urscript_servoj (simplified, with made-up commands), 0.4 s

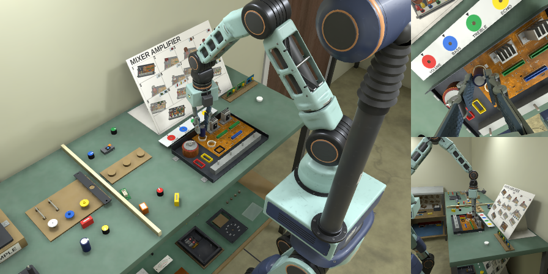R joints -10 34 -13 108 11 39 11, 503 -1 923, 0 -1 -100, -34 -94 0, 23. Torso joints 398. Base. Camera -274 790 1904, 51 -53 -68, -72 -70 1
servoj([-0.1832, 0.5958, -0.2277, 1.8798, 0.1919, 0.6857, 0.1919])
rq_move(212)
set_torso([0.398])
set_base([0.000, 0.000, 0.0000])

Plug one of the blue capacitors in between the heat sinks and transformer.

servoj([-0.1852, 0.6306, -0.2281, 1.8844, 0.2126, 0.6477, 0.1765])
rq_move(255)
set_base([0.000, 0.000, 0.0001])
